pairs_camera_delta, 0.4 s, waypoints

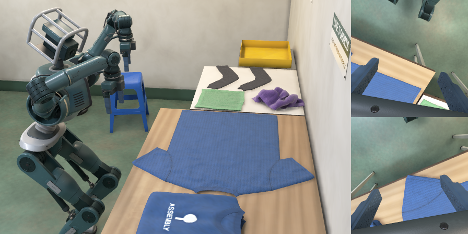R -252 -48 1813, 2 89 46, 37 -43 82, 96. L -228 -247 2070, 2 89 45, -2 -45 89, 97. Base. Camera 1836, -2 -89 -46

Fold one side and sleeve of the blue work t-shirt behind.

R: position x=+26 y=+20 z=-3 rotation rx=+0.4 ry=+13.2 rz=+6.8 grip=-10 | L: position x=+67 y=+3 z=+26 rotation rx=-0.4 ry=-13.1 rz=-6.5 grip=-9 | base forward=+0 left=+0 turn_left=+0.0
